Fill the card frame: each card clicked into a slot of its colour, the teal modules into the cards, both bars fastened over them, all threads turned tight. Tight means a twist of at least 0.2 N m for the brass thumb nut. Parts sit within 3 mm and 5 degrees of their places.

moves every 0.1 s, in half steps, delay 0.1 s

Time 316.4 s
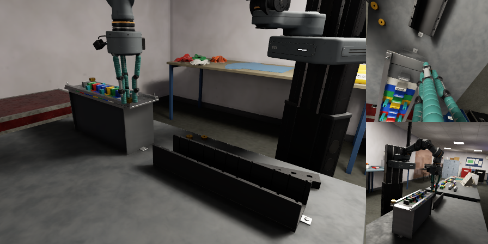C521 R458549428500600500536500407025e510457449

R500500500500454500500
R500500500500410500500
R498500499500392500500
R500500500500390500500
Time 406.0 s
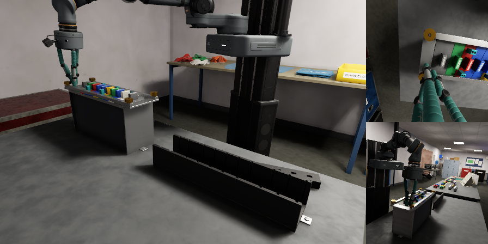C521 R387550489492600503597508524018e448463502

hold
R497488496
R497474496497500501514
R495464496
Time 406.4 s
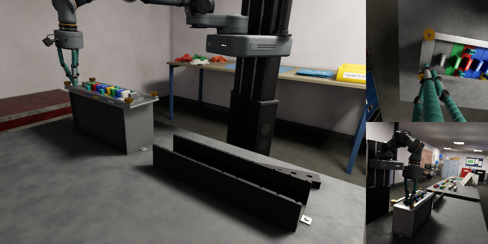C521 R387549489492600502597508523018e448463502

R493464496498500504500
R483466494497500505500
R483476494496500505500
R485486495
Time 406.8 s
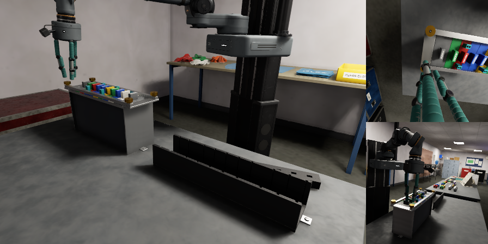C521 R385542487489599500597511523036e449459503

R489492499499500502500
R495496497
hold
hold
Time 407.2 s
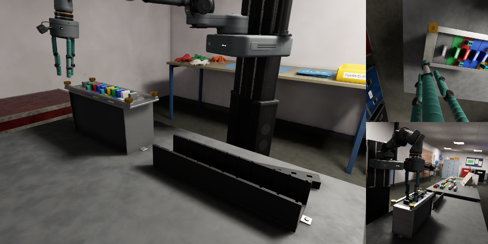C521 R383540487488599499597512523038e449461503

hold
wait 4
R499516502502500501497
R500534504501498503500
R498540504
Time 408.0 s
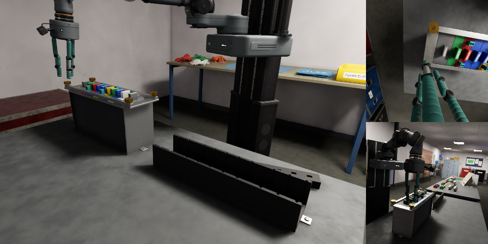C521 R383542487487599500597512523035e449462503

R495534502
R496520500
R498506499
hold
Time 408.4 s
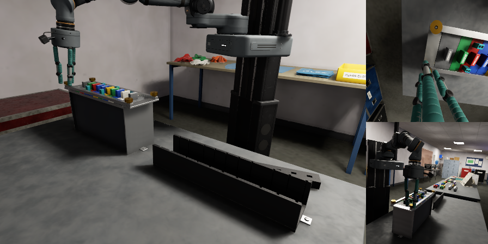C521 R382548487487599500596513524035e448464503

R500500500500500500487
hold
hold
hold
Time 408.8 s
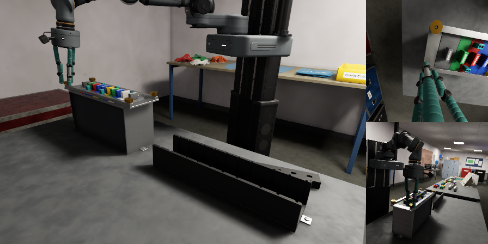C521 R382548487487599500596513524025e448465503

hold
hold
R500500500500500500496
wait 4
R501500498500504500500
R501500498497514501500
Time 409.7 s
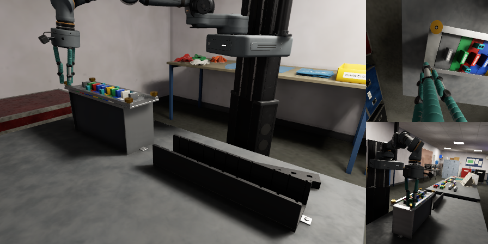C521 R382548487487599500596513523024e448465503

R501500498493550501500
R501500498488588501500
R501500498487606500500
R501500498485610499500
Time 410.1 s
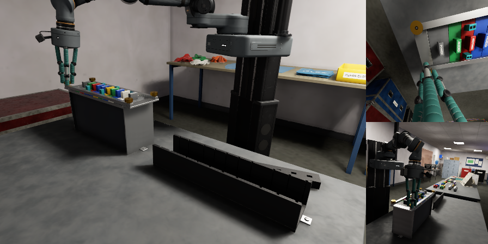C521 R382548487487599500596513477025e448464502

R501500498486610502500
R501500498486608502500
R499500497487608500500
R499500497487602500500
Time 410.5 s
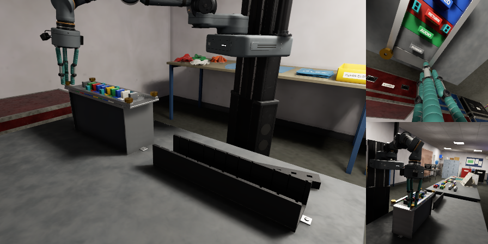C521 R382548487487599500538505408024e449467500

R499500497490564502500
hold
hold
hold
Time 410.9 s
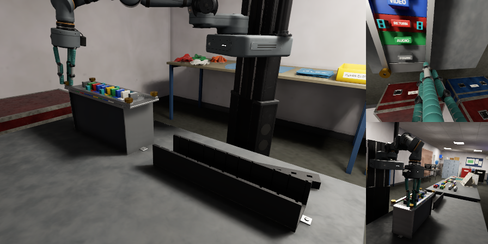C521 R382548487487599500511501401024e449467499

R501500498500496500510
R501500498500486500507
R501500498506450501500
R499498502512412499500
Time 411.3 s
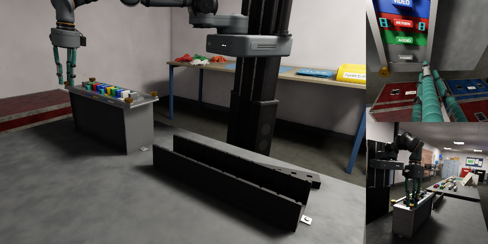C521 R383549487487599499520502402032e449467499

R497498501513394500500
R497500501513392500500
R500500500513392500500
R500500500513392500500
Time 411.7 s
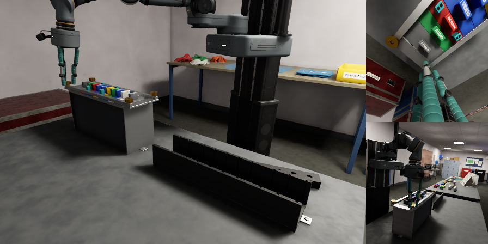C521 R382548487487599500584511446031e449465500

R499500502513392500500
R499500502514390498500
R500500500514392498500
R501500498513392500500
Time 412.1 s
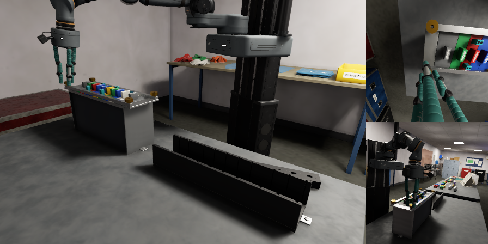C521 R382548487487599500596513526032e448465502

R500500500513392500500
R500500500513392500500
R499500502513390500500
R500500500514390498500
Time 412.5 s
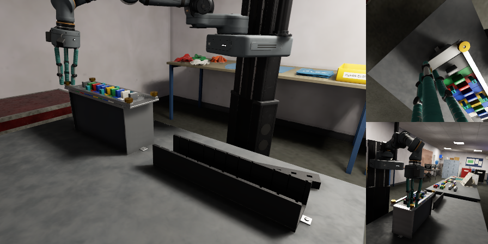C521 R382548487486599500535505593032e448464504

R500500500514392498500
R501500498514392498500
R502500501514392498500
R500500500513392500500
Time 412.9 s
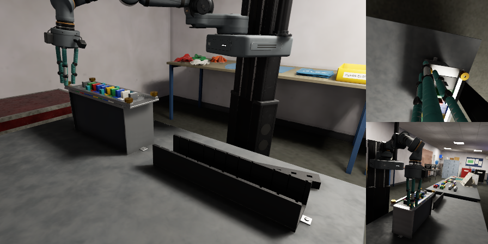C521 R382548487487599500465495593031e448466504

R499500502513392500500
R500500500513392500500
R501500498514390498500
R500500500514392498500
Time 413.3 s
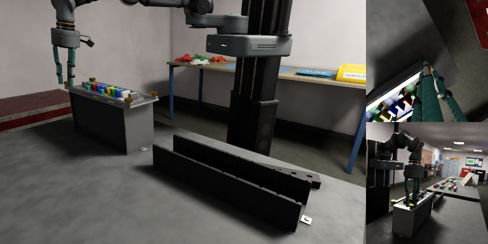C521 R382548487486599500408487537032e448465505

R500500500513392500500
R502500501513392500500
R502500501515390501500
R499500502516390499500
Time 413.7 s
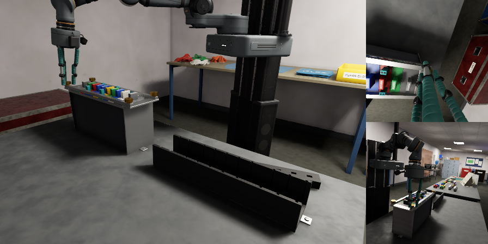C521 R382548487487599499411488456031e448466505

R498500499514392498500
R499500497513400500490
R500500500509440500500
R501500503500492500500
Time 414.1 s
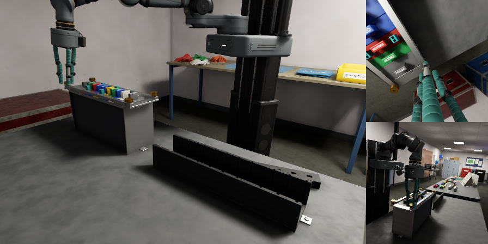C521 R382548487487599500466496406028e448467505

R498500499493546501500
R501500498488588501500e500504504
R501500498487606500500
R501500498485610499496
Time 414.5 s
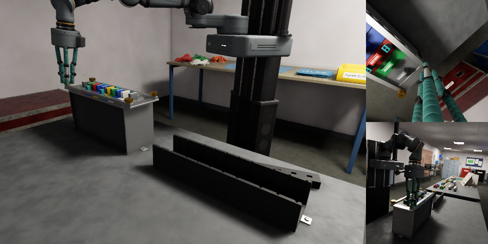C521 R382548487487599500431491428025e448467505

R499500497484610501500
R499500497486608502500
R499500497486608502500
R499500497484608501500
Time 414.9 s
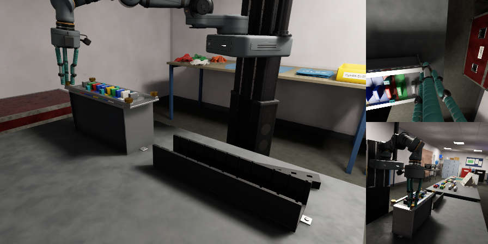C521 R382548487487599501401487504025e448467505

R499500497484608501500
R501498498484608501500
R501498498484608501500e499496506
R501498498484610501500
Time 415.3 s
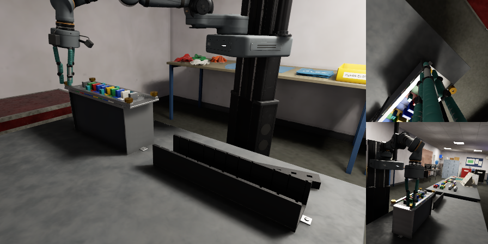C521 R382548487487599501436491576025e448466504

R501500498484610501500
R501500498486608502500
R499500497486608502500
R499500497484608501500
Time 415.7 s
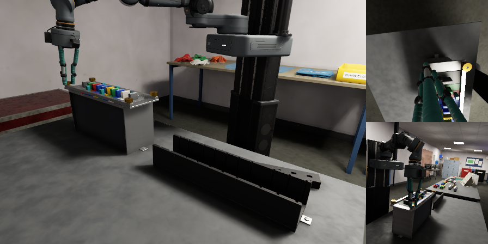C521 R382548487487599500513501599025e448466504

R499500497484608501500
R499500497487600500500
R499500497491564500500
hold
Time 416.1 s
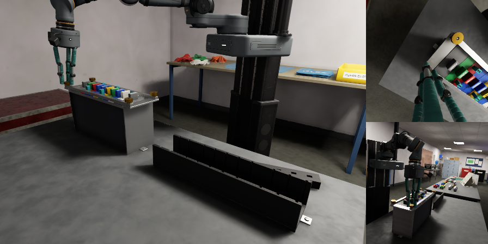C521 R382548487487599500577510563025e448465503

hold
hold
R501500498495538502500
R501500498490576502500
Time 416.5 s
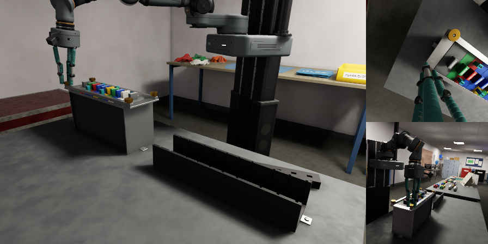C521 R382548487486599500586512550025e448464503

R501500498487590500500
R501500498487592500500
R501502498487590500500
R501502498488590501500
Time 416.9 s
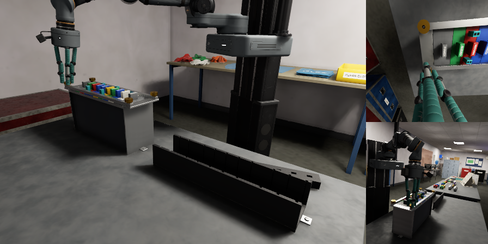C521 R382548487487599500599513491025e448464502

R499502497488592501500e500502500
R499502497487592500500
R499502497487592500500
R499500497487592500500
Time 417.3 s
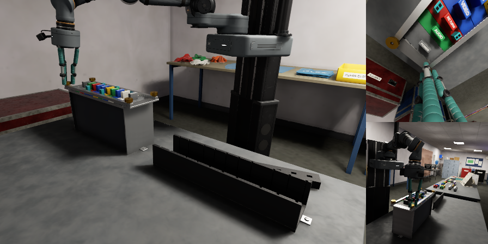C521 R382548487487599500571509430025e448465501

R500500496488592501500
R500500496488586501500
R499500497491556500500
R499500497496522500500
